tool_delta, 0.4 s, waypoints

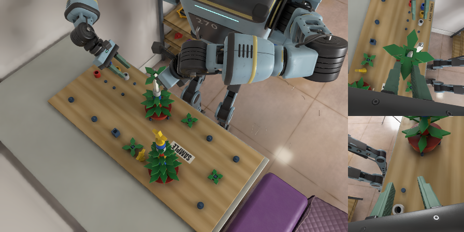R -209 882 731, 66 71 -23, -34 0 -94, 43. L -37 690 535, -41 84 35, 66 1 75, 20. Base. Camera 1007, 0 86 50, 100 1 0

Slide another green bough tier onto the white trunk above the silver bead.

R399440483493499508500 L500500500500500500489 B500500500
